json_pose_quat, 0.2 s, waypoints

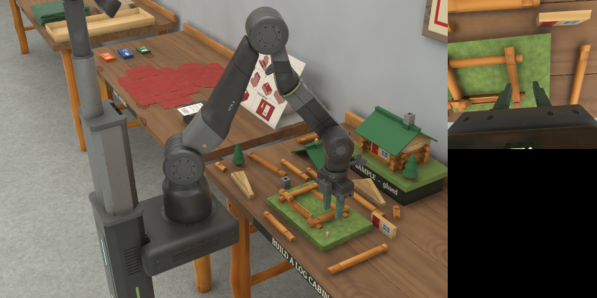R 421 -234 73, 0 1 -100, 3 -100 -1, 42. Base. Camera -432 -1228 1036, 39 77 -50, 88 -47 -4
{"arm": {"position": [0.421, -0.234, 0.073], "rotation": [0.003, -1.000, -0.015, 0.000], "gripper": 0.042}, "base": [0.000, 0.000, 0.000]}

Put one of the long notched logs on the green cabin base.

{"arm": {"position": [0.414, -0.276, 0.072], "rotation": [0.003, -1.000, -0.011, 0.000]}}
